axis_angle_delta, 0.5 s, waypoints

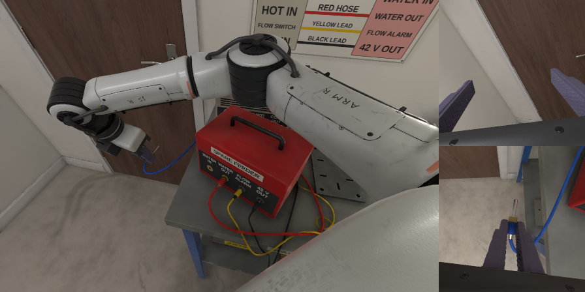R 558 -39 938, 22 -29 -93, -80 -59 -1, 14. L 424 290 1395, 98 -13 -15, -17 -93 -31, 128. Base. Head -29 46. Camera 140 -39 1362, 61 -34 -72, -48 -87 0

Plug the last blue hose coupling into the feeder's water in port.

right position: -7.0 -3.8 4.1; rotation: 0.15 0.14 -0.98 9.5; gripper: 0.0
left position: 0.0 0.0 0.0
base: 0.0 0.0 0.0
